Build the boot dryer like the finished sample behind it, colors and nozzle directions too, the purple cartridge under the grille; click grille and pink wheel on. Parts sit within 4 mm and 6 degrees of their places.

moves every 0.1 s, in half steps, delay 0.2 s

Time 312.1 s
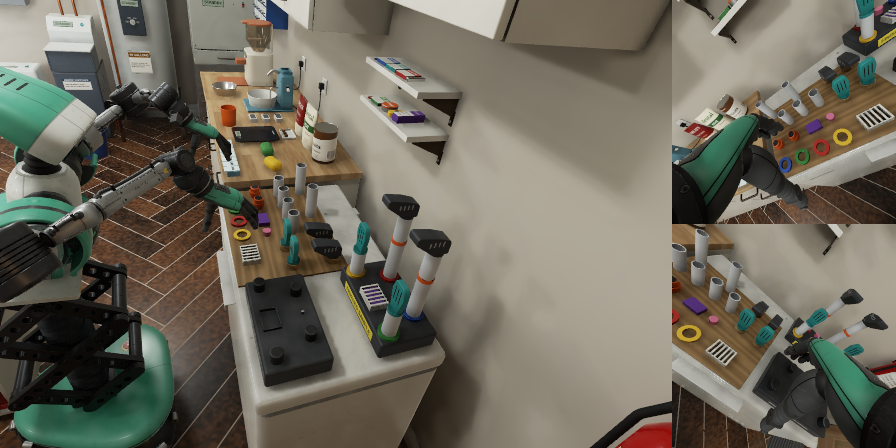C537 R449651440500600500591500541096t515488623i521606624m504606625r487607622l472604602e389608353 L416648517499600500409499460096t515512623i521394624m504394625r487393622l472396602e339626568

hold
R498492500 L498492500e506506499
R498478498e492476501 L498478498e512508498
R496460499500500498500e486454500 L498462498500500498500e515502494
R496446499e484440502 L496446499e515490490
R496446499e488442504 L496448499e512486488
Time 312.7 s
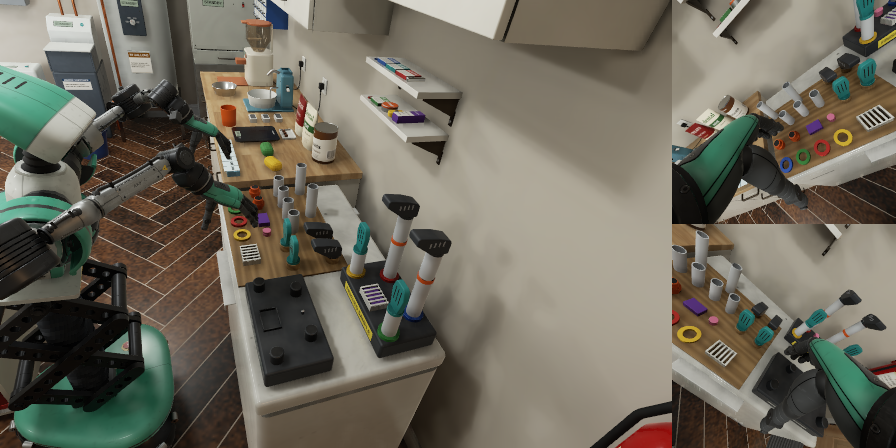C537 R449648440500600500591500541096t515488623i521606624m504606625r487607622l472604602e388607353 L416645517499600500409500460096t515512623i521394624m504394625r487393622l472396602e341628568

R500452500e490446503 L498452500e510482486
R502458502e492448503 L502458500e506480489
R502464500e492450503 L502462502e505480489
R500462500e492450503 L500462500e505480489
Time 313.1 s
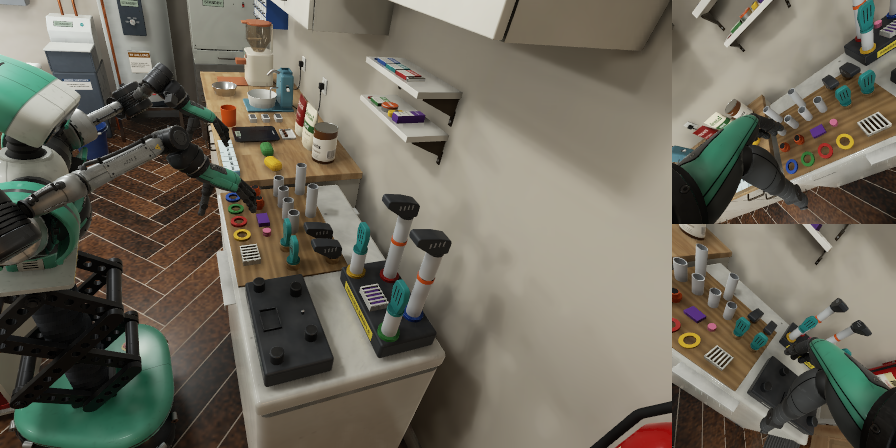C537 R448637440501600500591499541096t515488623i521606624m504606625r487607622l472604602e386595354 L415634517500600500409500459096t515512623i521394624m504394625r487393622l472396602e343625565

R500462500e494452503 L500464500e505480489
R500462502e496452503 L500464500e506482487
R502468502e496452503 L502470502500500502500e506488487
R504480501500500502500e498460502 L502480502e508498487
